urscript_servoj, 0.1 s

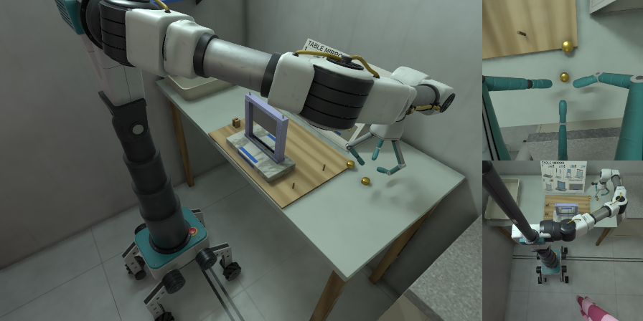R joints 75 65 -94 63 -88 72 -142, 544 -525 903, -1 0 -100, 76 -65 -1, 43, tips 0 -28 168, 24 14 167, -24 14 168. Torso joints 468. Base. Camera -144 -768 1530, 43 58 -69, 79 -61 -2
servoj([1.3148, 1.1383, -1.6320, 1.0973, -1.5378, 1.2653, -2.4802])
rq_move(192)
set_thumb([0.000, -0.028, 0.168])
set_index([0.024, 0.014, 0.167])
set_middle([-0.024, 0.014, 0.168])
set_torso([0.468])
set_base([0.000, 0.000, 0.0000])

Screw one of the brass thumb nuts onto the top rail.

servoj([1.2662, 1.1061, -1.6556, 1.0340, -1.5156, 1.1882, -2.5136])
rq_move(193)
set_middle([-0.024, 0.014, 0.167])
set_base([0.000, 0.000, 0.0001])
